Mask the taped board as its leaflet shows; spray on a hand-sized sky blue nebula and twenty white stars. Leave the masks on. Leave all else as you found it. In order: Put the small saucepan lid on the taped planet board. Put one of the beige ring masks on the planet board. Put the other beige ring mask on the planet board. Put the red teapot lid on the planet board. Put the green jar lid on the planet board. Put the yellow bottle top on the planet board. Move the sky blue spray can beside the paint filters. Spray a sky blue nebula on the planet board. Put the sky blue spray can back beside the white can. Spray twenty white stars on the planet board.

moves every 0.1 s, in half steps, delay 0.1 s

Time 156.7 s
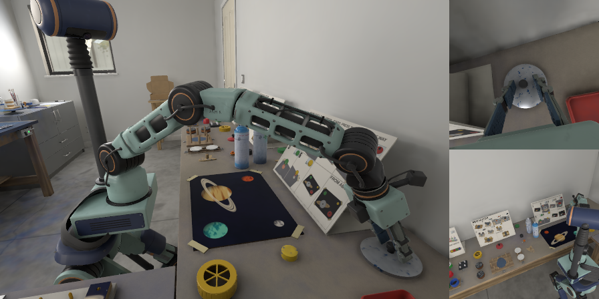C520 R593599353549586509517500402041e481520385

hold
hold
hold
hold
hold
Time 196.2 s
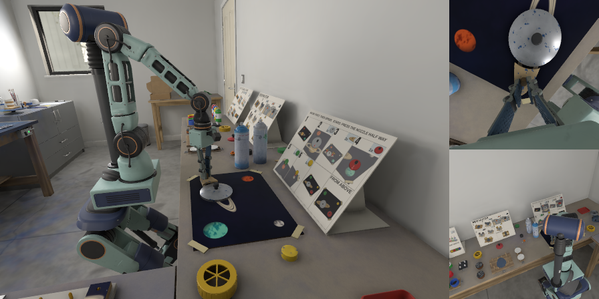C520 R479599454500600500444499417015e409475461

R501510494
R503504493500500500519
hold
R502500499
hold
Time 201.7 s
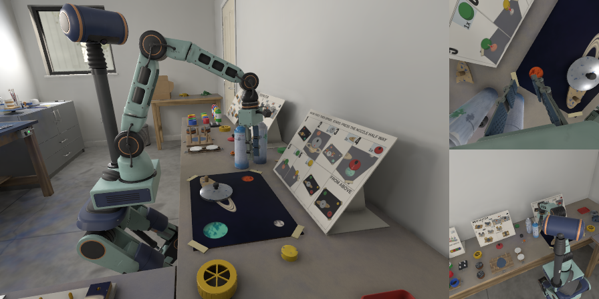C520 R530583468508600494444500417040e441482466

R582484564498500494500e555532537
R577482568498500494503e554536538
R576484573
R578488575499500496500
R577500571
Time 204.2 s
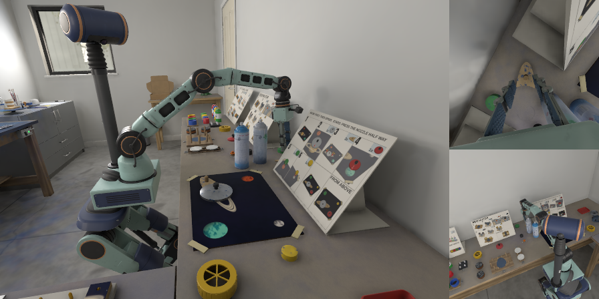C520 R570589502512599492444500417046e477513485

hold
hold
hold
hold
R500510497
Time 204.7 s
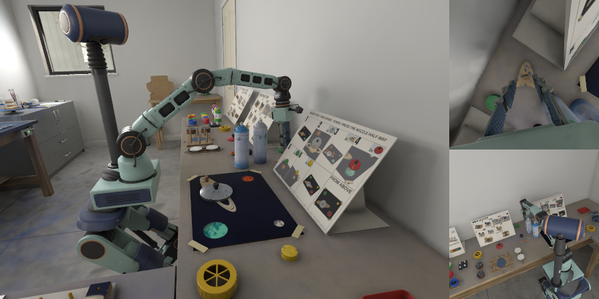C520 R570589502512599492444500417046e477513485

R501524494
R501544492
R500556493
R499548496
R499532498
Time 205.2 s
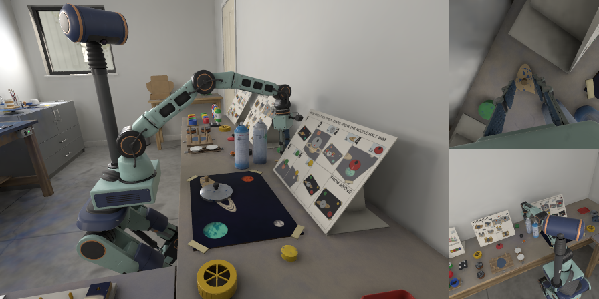C520 R570599501512599492444500417046e478514485

R500514500
hold
R500500500
R500500500500500500462
hold
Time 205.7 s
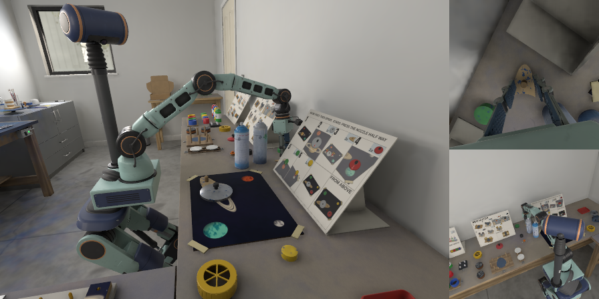C520 R570602500512599492444500417046e479515485

hold
hold
hold
hold
hold
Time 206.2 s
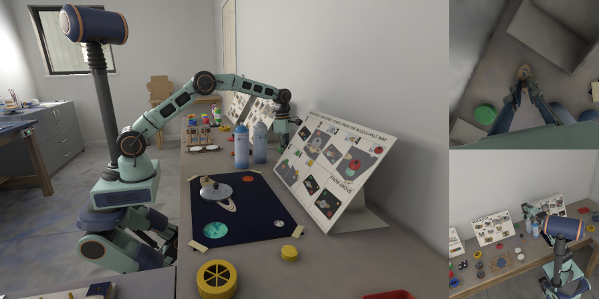C520 R570602500512599492444500417015e479515485

hold
hold
hold
hold
hold
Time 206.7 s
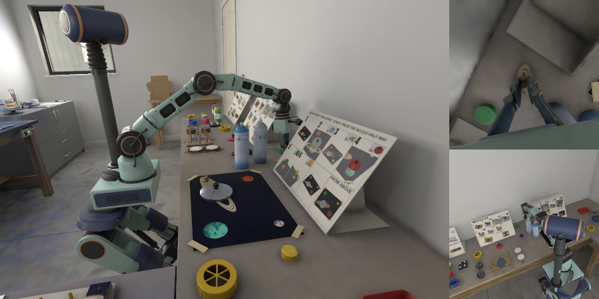C520 R570602500512599492444500417014e479515485

hold
hold
hold
hold
hold
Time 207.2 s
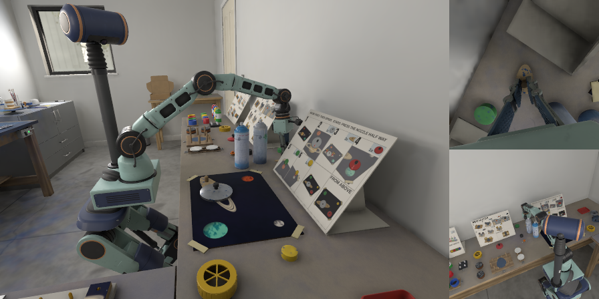C520 R570602500512599492444500417014e479515485

hold
hold
hold
hold
hold
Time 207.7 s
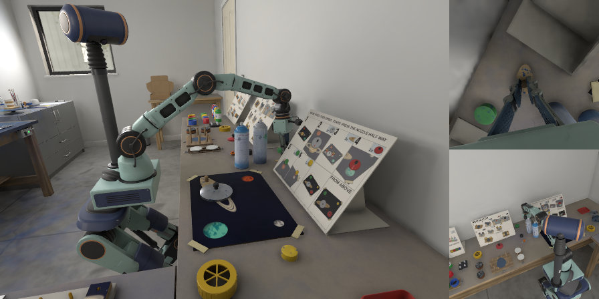C520 R570602500512599492444500417014e479515485

hold
hold
hold
hold
hold
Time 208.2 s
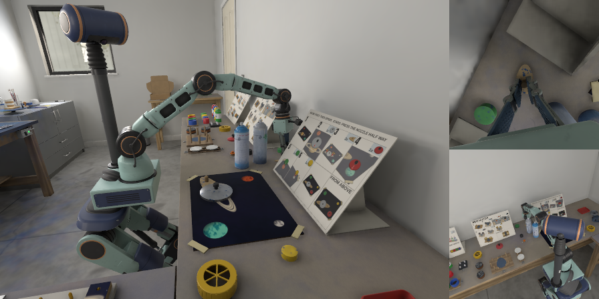C520 R570602500512599492444500417014e479515485

hold
hold
hold
hold
hold
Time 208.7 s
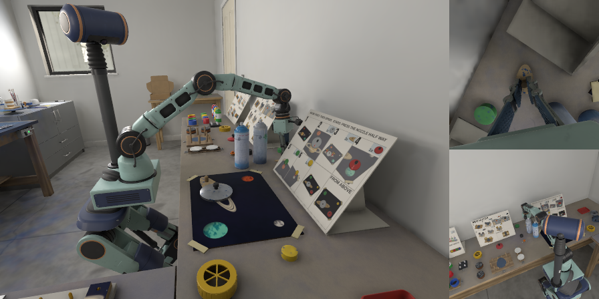C520 R570602500512599492444500417014e479515485

hold
R500488500
R500470500
R500442500
R500420500
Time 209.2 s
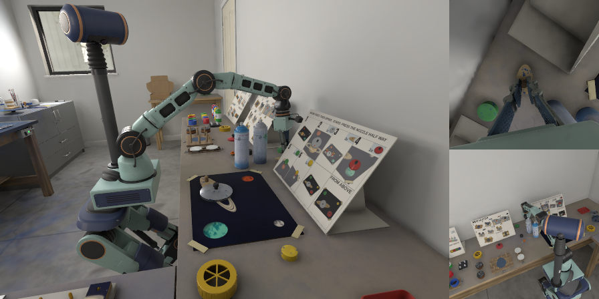C520 R570597500512599492444500417014e478514485

R500402500
R500394500
R498394497
R493398493500498503500
R472408478
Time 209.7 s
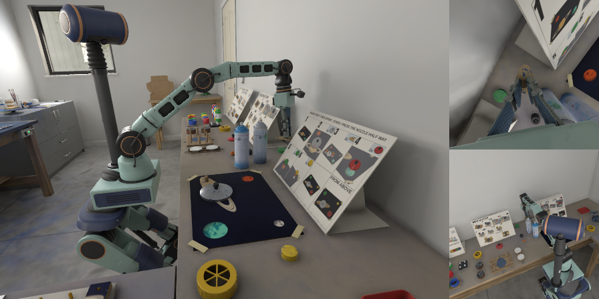C520 R570570500512599492444500417014e477512484

R451422461
R432442445
R425462436500500500500
R422482428
R425494421498502501500
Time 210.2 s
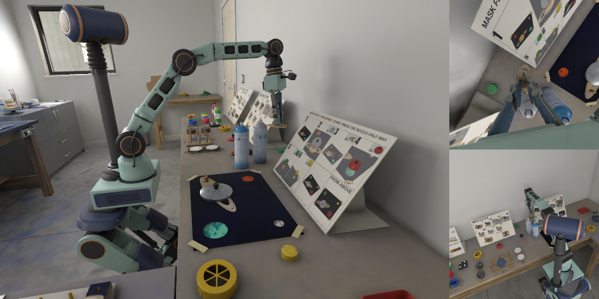C520 R554553487512599493445501417014e463496477

R433510415500504503500
R440522415500506503500
R444532414500508503500
R447536415500508500500
R450540413500508500500
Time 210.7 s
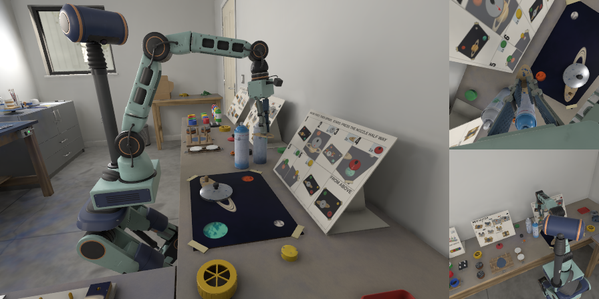C520 R537559464511599492441500420014e443483467

R452538414498508501500
R452540414498508501500
R449542414500506500500
R448542412500508500500
R448542417498508501500
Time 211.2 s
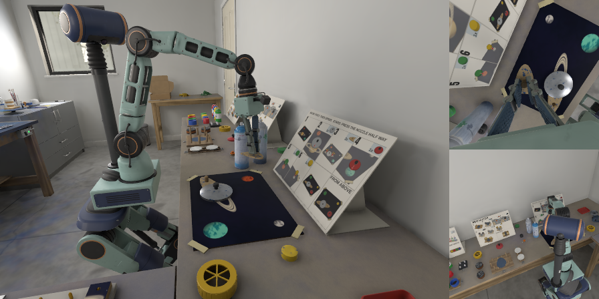C520 R523570440511599492435501424014e433479462

R445546416498506501500
R446546421500506500500
R443550423500506500500
R445554429498506501500
R452560443
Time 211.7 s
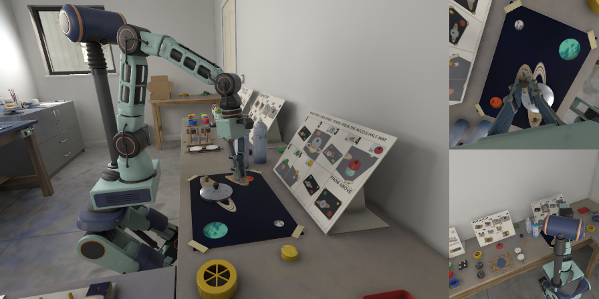C520 R508583418510599491431501428014e428478458

R464564457498502501500
R480552475
R491534491500502500500
R497516500
hold
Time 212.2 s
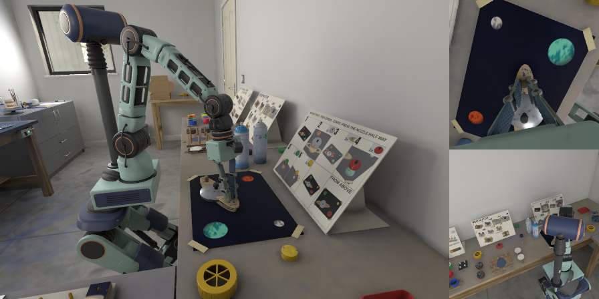C520 R502596410509599491429500429014e432479455

hold
hold
hold
hold
hold
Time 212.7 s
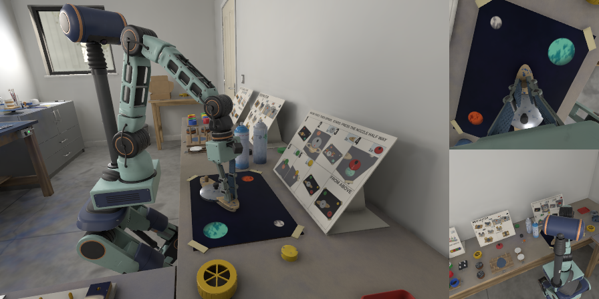C520 R502596410510599491429500429014e432479455

hold
hold
hold
hold
hold
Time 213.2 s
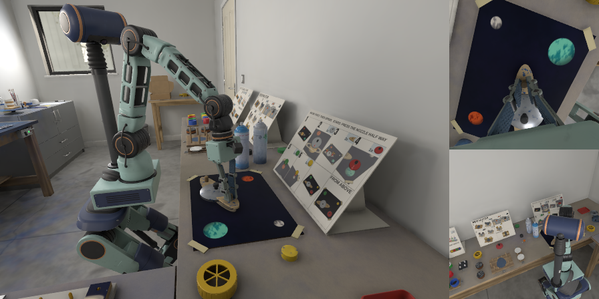C520 R502596410510599491429500429014e432479455

hold
hold
hold
hold
hold
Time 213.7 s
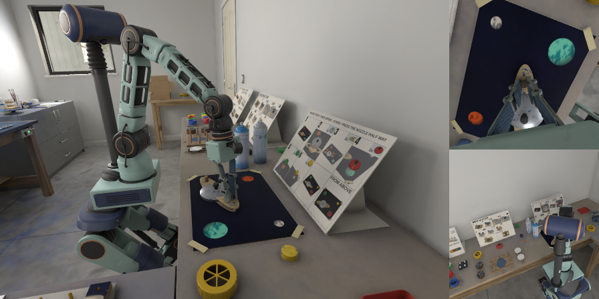C520 R502596410510599491429500429014e432479455

R497508500
R496516501
R495520503
R493518507
R495510506
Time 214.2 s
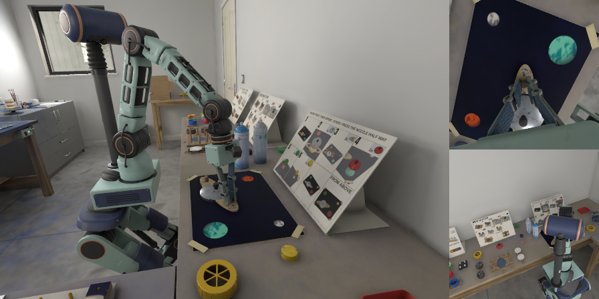C520 R501600411510599491429500429014e433480455

R496504505500500500519
R498502504
hold
hold
hold
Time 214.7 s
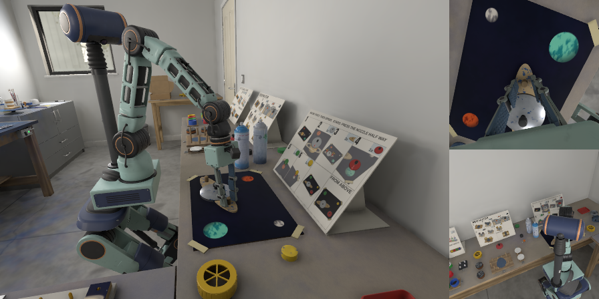C520 R500601412510599490429500429034e433479455

hold
hold
hold
hold
hold
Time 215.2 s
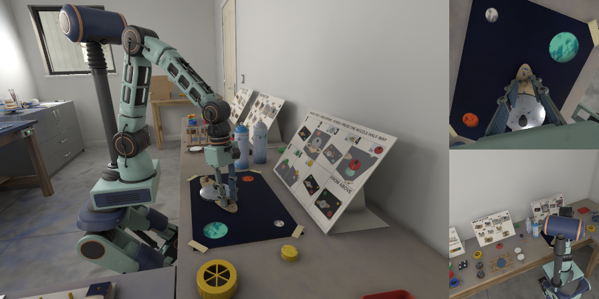C520 R500601412510599491429500429034e433479455

hold
hold
hold
hold
hold
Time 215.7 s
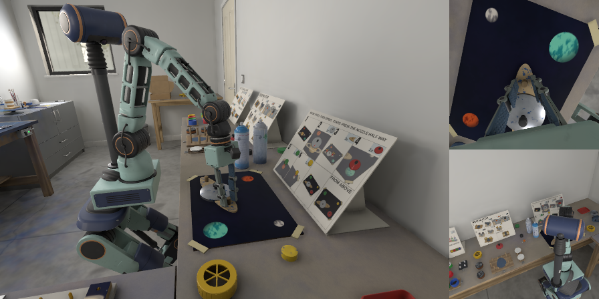C520 R500601412510599491429500429034e433479455

hold
hold
hold
hold
hold
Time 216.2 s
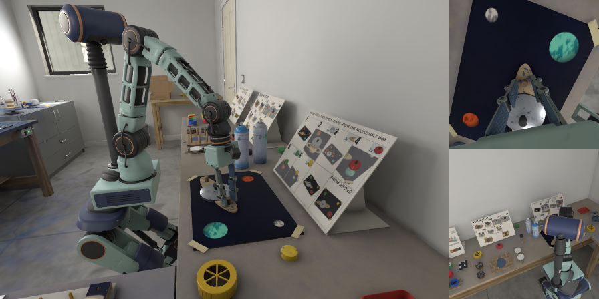C520 R500601412510599491429500429034e433479455

hold
hold
hold
hold
hold
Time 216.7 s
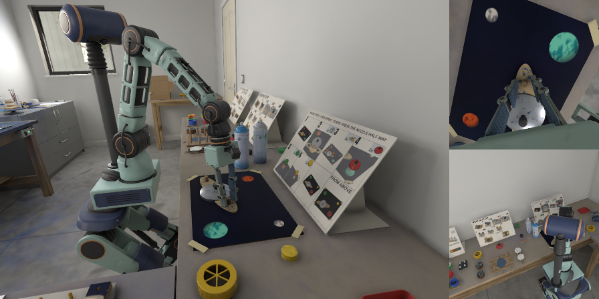C520 R500601412510599491429500429034e433479455

hold
hold
hold
hold
hold
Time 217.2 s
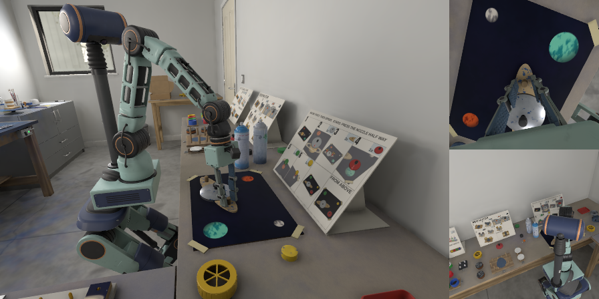C520 R500601412510599491429500429034e433479455

hold
hold
hold
hold
hold
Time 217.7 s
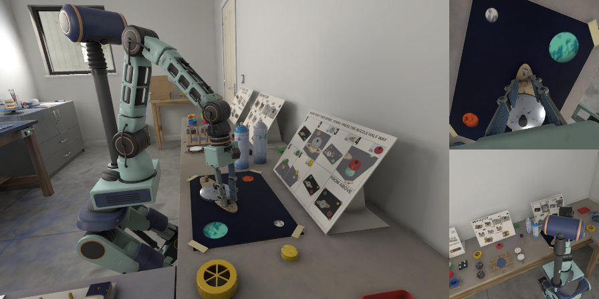C520 R500601412510599491429500429034e433479455

hold
hold
hold
R500486503
R499472508500498500500
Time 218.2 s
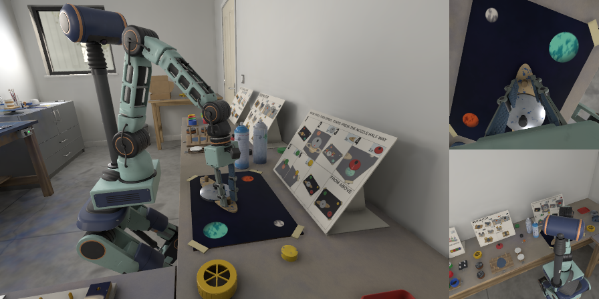C520 R500601412510599491429500429034e433479455

R495456528500494500500
R494450551500488500503
R492460579500482500500
R489478599500478500500
R489486609500476500500
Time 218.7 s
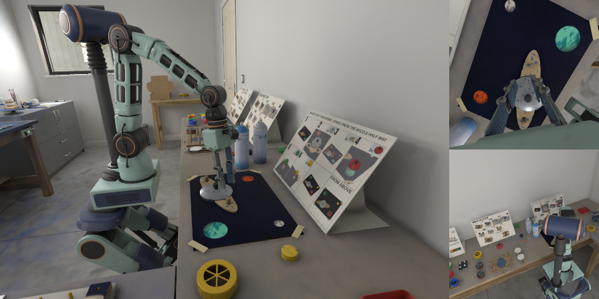C520 R499590425511599491437500422037e421477458

R490488607501476502500
R493490608501476502500
R494494609501476502500
R495494611501476502503
R496494608503476500500
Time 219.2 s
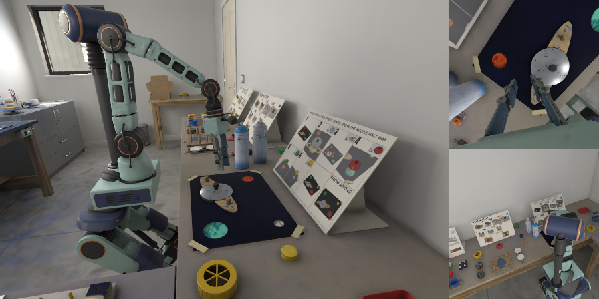C520 R496587455512599493457499410037e411476461

R499494609503476500500
R500496610503476500500
R503498611503476500500
R504498610503476500500
R506500609501476502500
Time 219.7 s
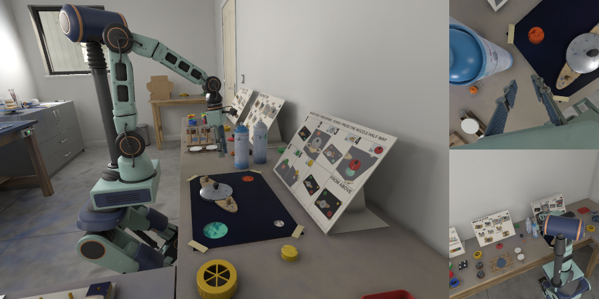C520 R496586486513599496478499402040e412476463

R509502609502476499504
R510502611502476499500
R510502608503476500500
R511502610503476500500
R510502608502476499500
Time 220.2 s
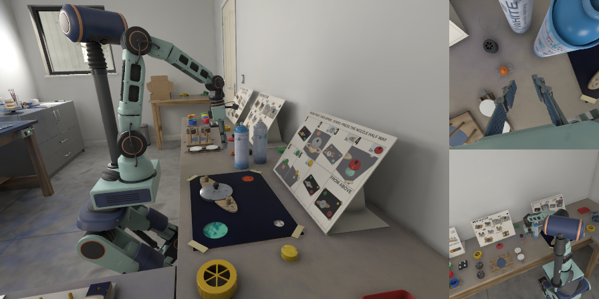C520 R498586516513599499501499400044e423477470

R510502608502478499500
R513502608502480499503
R514500610503482500500
R515498607502486499504
R515498607502488499500
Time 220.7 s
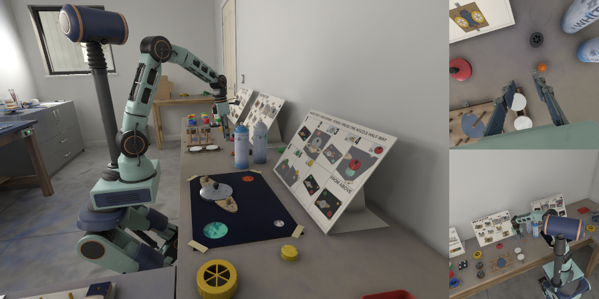C520 R502586545513599502519499402048e437483482

R514498610502488499500
R516496606502492499500
R517494611502494499500
R519494609502496499503
R519496607
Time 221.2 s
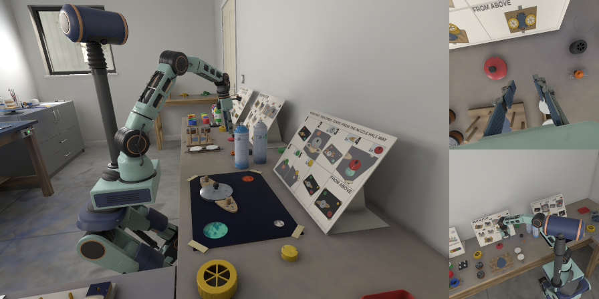C520 R506585575513599503527499404049e449495499

R518498598
R515504587
R511512561
R508518531
R505510511
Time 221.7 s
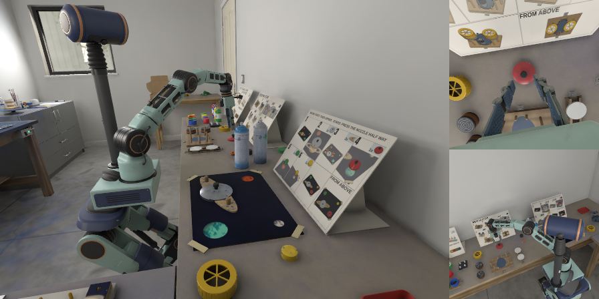C520 R509586597513599503527499404051e455514519

hold
hold
hold
hold
hold
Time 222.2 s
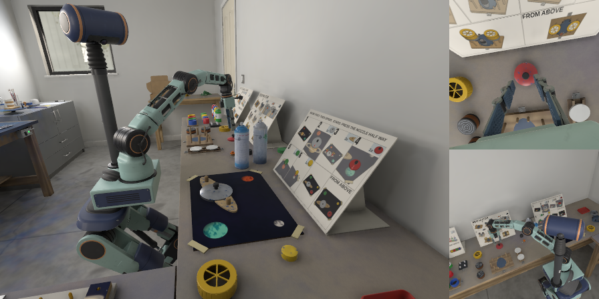C520 R510587598514599504527500404051e455516520

hold
hold
hold
hold
hold
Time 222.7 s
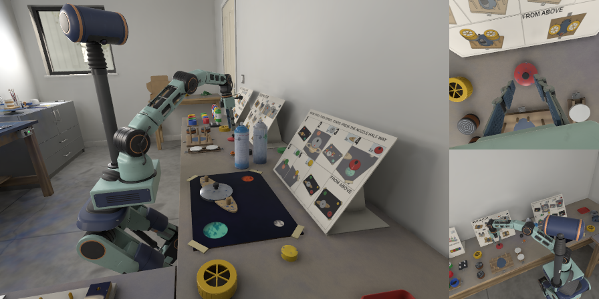C520 R510587598514599504527500404051e455516520

hold
hold
hold
hold
R503512498
